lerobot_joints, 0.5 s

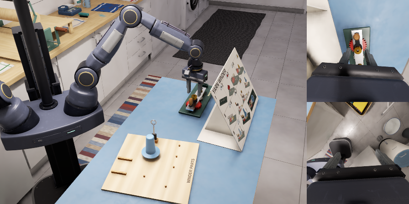R joints 14 3 -4 79 -19 91 -19, 375 -424 1169, 0 0 -100, 0 -100 0, 110. L joints 67 22 9 78 -15 63 -114, 274 647 961, 1 0 -100, -86 -51 0, 45. Torso joints 520. Base. Camera 1341 -19 1768, -76 32 -57, 41 91 -4
{"right_j1.pos": 14.2, "right_j2.pos": 3.3, "right_j3.pos": -3.7, "right_j4.pos": 79.2, "right_j5.pos": -18.8, "right_j6.pos": 91.1, "right_j7.pos": -19.3, "right_grip.pos": 100, "left_j1.pos": 67.2, "left_j2.pos": 22.3, "left_j3.pos": 9.1, "left_j4.pos": 77.9, "left_j5.pos": -14.7, "left_j6.pos": 63.2, "left_j7.pos": -113.8, "left_grip.pos": 41, "t1.pos": 520.0, "forward.pos": 0.0, "left.pos": 0.0, "turn_left.pos": 0.0}

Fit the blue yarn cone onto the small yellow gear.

{"right_j1.pos": 14.2, "right_j2.pos": 3.3, "right_j3.pos": -3.7, "right_j4.pos": 79.2, "right_j5.pos": -18.8, "right_j6.pos": 91.1, "right_j7.pos": -19.3, "right_grip.pos": 100, "left_j1.pos": 54.8, "left_j2.pos": 14.0, "left_j3.pos": 10.7, "left_j4.pos": 85.7, "left_j5.pos": -18.0, "left_j6.pos": 66.8, "left_j7.pos": -93.1, "left_grip.pos": 41, "t1.pos": 520.0, "forward.pos": 0.0, "left.pos": 0.0, "turn_left.pos": 0.0}
